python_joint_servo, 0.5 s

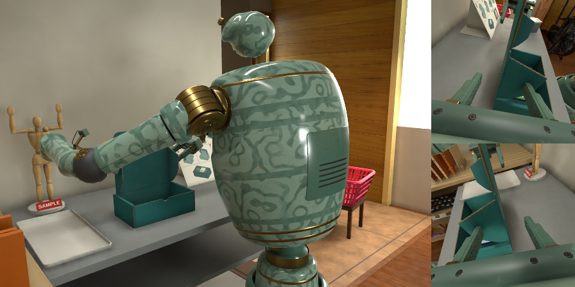R joints 117 15 -142 82 30 38 46, 571 26 900, 6 87 -49, 100 -6 0, 75. L joints 58 46 -34 64 150 -108 -50, 571 291 900, 3 -87 -49, -100 -3 -1, 75. Torso joints 253. Base. Camera -623 766 1209, 77 -62 -18, -63 -78 -2
right.servo_j([2.035, 0.258, -2.479, 1.431, 0.520, 0.661, 0.803])
right.gripper.move(0.075)
left.servo_j([1.019, 0.810, -0.593, 1.120, 2.618, -1.888, -0.864])
left.gripper.move(0.075)
torso.move(0.253)
base.move(0.000, 0.000, 0.000)

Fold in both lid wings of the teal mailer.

right.servo_j([1.970, 0.187, -2.406, 1.304, 0.372, 0.696, 0.936])
right.gripper.move(0.052)
left.servo_j([1.052, 0.741, -0.621, 1.113, 2.583, -1.883, -0.850])
left.gripper.move(0.052)
torso.move(0.254)
